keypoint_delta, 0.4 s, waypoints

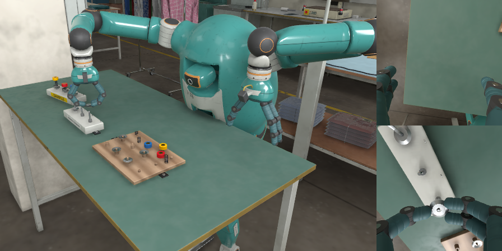R -343 447 1080, 1 100 0, 96 -1 29, 17, tips 0 -19 129, 12 15 130, -12 15 130. L 182 391 801, 0 100 0, -74 0 67, 126, tips 0 75 145, 12 -74 147, -12 -74 147. Camera 531, 1 43 90, 100 -2 0

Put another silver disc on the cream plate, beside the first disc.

R463497534509500493489500511t500502499i500498499m500499499 L500500500
